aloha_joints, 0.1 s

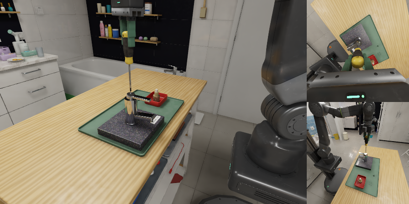R joints -19 26 58 0 96 136, 559 105 338, 0 0 -100, 89 -45 0, 31. Torso joints 424. Base. Camera 240 570 419, 38 -80 -47, -89 -45 3
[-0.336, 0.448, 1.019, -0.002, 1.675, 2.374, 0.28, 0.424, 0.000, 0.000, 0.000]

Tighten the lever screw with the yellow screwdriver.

[-0.337, 0.447, 1.019, -0.002, 1.675, 1.860, 0.20, 0.424, 0.000, 0.000, 0.000]
